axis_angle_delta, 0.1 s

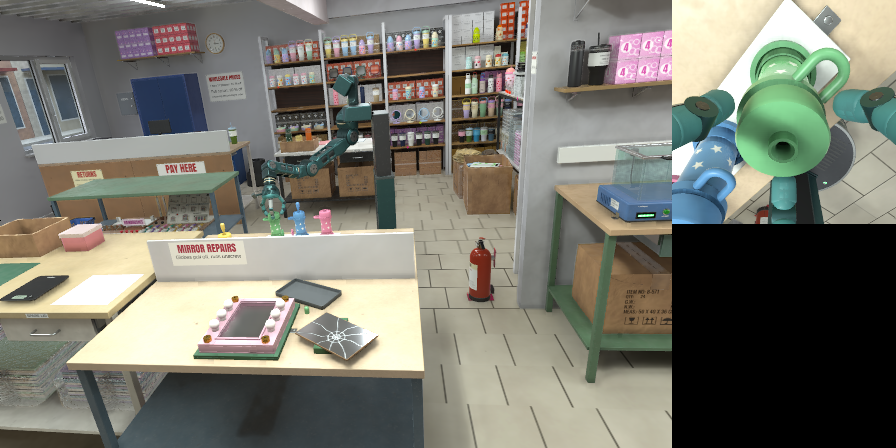R 494 471 147, 1 0 -100, 6 -100 0, 72, tips 0 -44 152, 38 22 152, -38 22 152. Base. Camera 76 2536 827, 5 -94 -35, -100 -2 -9

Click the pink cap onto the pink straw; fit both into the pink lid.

position: 0.0 0.0 1.6; gripper: 7.1; thumb: 0.0 0.1 0.0; index: 0.0 0.0 0.1; middle: 0.0 0.0 0.0
